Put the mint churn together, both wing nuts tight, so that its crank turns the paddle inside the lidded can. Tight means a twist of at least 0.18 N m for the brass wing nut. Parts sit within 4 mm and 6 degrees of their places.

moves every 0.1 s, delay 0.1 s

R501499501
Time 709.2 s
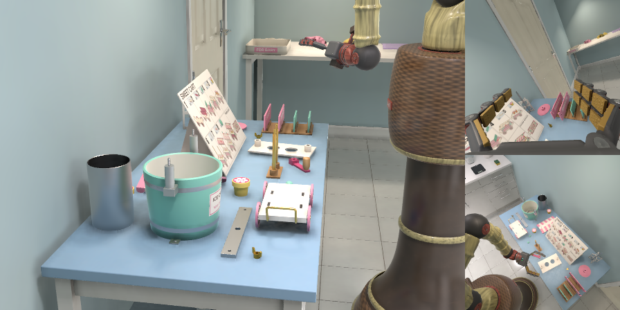C519 R574576743461508592585541532132e605466681

B501503500
B504512500
B509524500
B513535500
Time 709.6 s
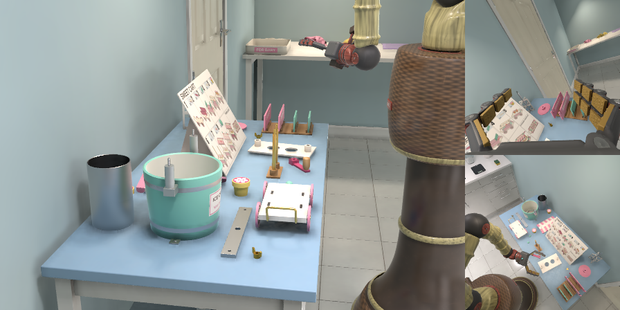C519 R573576741461508592585541532132e604466679

B517545500
B520554500
B522560500
B523563500
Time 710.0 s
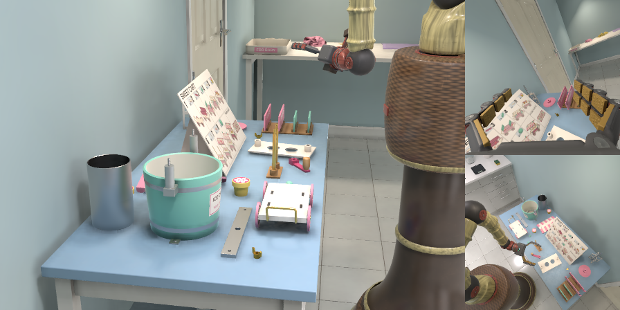C519 R564576721461508592585541533132e596466662

B523563500
B522561500
B521557500
B519551500
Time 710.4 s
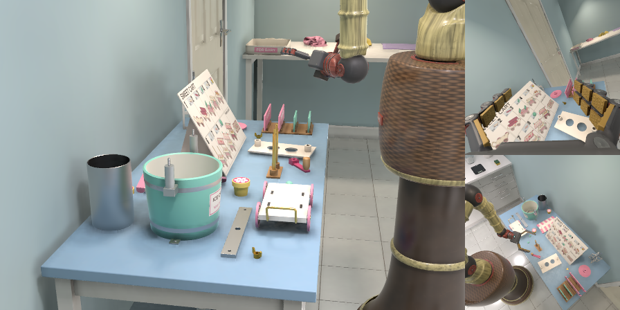C519 R553576695461507592585541532132e586466637

B515542500
B511532500
B507520500
hold
